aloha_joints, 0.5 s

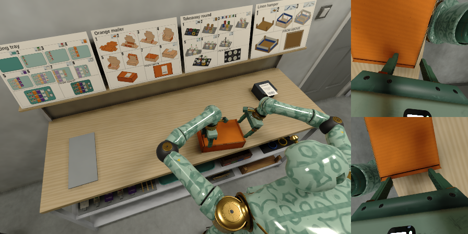R joints 98 31 -84 92 120 -86 -3, 560 -57 85, 2 39 -92, 100 -5 0, 95. L joints 106 37 -92 99 134 -113 7, 514 167 93, -12 0 -99, -99 4 12, 58. Torso joints 200. Base. Camera 11 435 1007, 60 -10 -79, -18 -98 -1
[1.858, 0.651, -1.599, 1.734, 2.338, -1.968, 0.119, 0.53, 1.709, 0.536, -1.464, 1.610, 2.089, -1.498, -0.048, 0.87, 0.200, 0.000, 0.000, 0.000]

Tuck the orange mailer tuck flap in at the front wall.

[1.910, 0.634, -1.613, 1.693, 2.442, -2.019, 0.126, 0.53, 1.743, 0.532, -1.468, 1.622, 2.108, -1.527, -0.018, 0.87, 0.199, 0.000, 0.000, 0.000]
